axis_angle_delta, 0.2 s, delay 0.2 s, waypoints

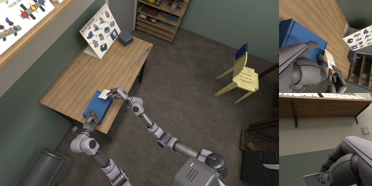R 798 -73 996, 61 72 -33, 70 -29 65, 0, tips 15 40 124, 21 51 125, 5 44 67, -12 41 59, -27 39 54. L 718 57 1069, 14 -98 13, -65 1 76, 0, tips 31 -83 87, 30 -143 97, 5 -40 64, -11 -38 59, -27 -36 54. Base. Camera 406 116 1940, 24 -35 -90, -68 -73 10

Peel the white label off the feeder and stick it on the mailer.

right position: 0.7 6.3 -1.9; rotation: 0.06 -0.34 0.94 7.1; gripper: 0.0; thumb: 0.2 0.6 -0.2; index: 0.0 -0.6 -0.3; middle: 0.0 0.0 -0.2; ring: 0.0 0.1 -0.2; little: 0.0 0.0 -0.1
left position: -0.1 -0.1 0.0; rotation: 0.76 -0.04 0.65 0.2; index: 0.0 -0.1 0.0; middle: 0.0 0.1 0.1; ring: 0.0 0.0 0.1; little: 0.0 0.0 0.0
base: 0.0 0.0 0.0
